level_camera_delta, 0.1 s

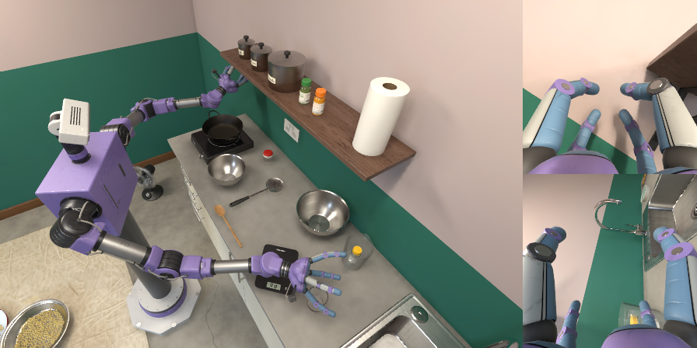R 283 1038 425, 94 -8 -32, 26 78 57, 195, tips 0 -110 179, 109 0 179, 0 109 179, -109 0 179. L -121 798 1657, 61 -38 69, -10 -91 -41, 60, tips 0 40 179, 40 0 179, 0 -40 179, -40 0 179. Camera 1248, 0 72 69, 100 0 0

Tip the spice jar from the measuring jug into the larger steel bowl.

R513513512510497507500t500500500i500500500m500500500r500500500 L520527455488504503501t500500501i500500500m500500500r500500500
